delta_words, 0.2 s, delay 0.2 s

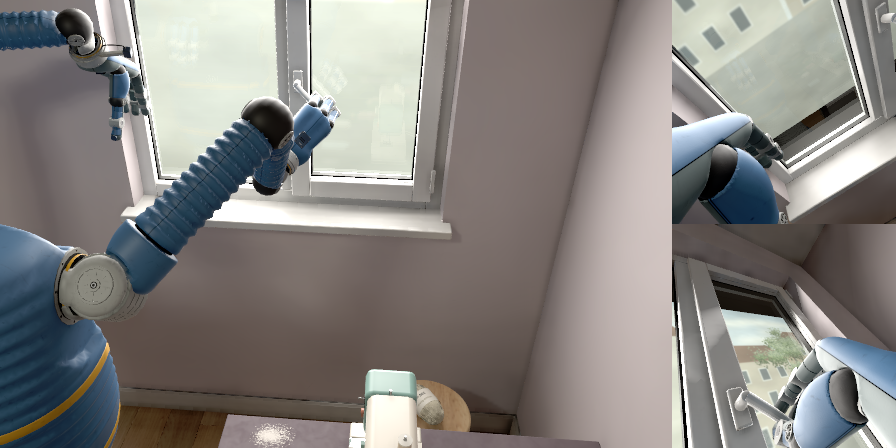R -71 614 1704, 9 -1 100, 73 -68 -7, 10, tips 26 63 196, 37 99 202, 7 100 201, -22 98 195. L -561 595 1527, 0 100 0, -8 0 -100, 154, tips 26 17 196, 37 -167 199, 7 -168 200, -22 -169 194. Camera 1975, 1 52 86, 100 -1 0

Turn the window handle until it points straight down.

R left 41 down 13 away 12 tipaway 1 ccw 3 tipleft 19 close 10t503519493i499477492m500488496r501491498 L left 1 away 1
